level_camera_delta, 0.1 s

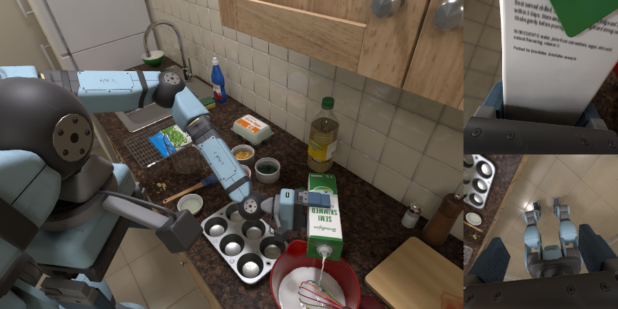R -152 281 165, 0 100 0, -16 0 -99, 94. L 164 584 436, 98 0 -20, -2 99 -12, 67. Camera 1667, -6 65 76, 100 10 0

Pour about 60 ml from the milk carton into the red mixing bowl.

R499500500 L500498500500500500498
